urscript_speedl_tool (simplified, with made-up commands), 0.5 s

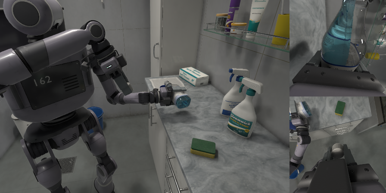R -71 255 521, 42 91 2, 11 -3 -99, 36. L 192 430 773, 99 3 13, 5 -99 -12, 73. Camera 1398, -1 49 87, 100 3 0

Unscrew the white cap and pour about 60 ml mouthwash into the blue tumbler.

right: speedl(in_tool([0.000, 0.000, 0.000, 0.00, 0.00, 0.00]), a=5)
right: rq_move(183)
left: speedl(in_tool([0.000, 0.000, 0.000, 0.00, 0.00, 0.00]), a=5)
left: rq_move(62)
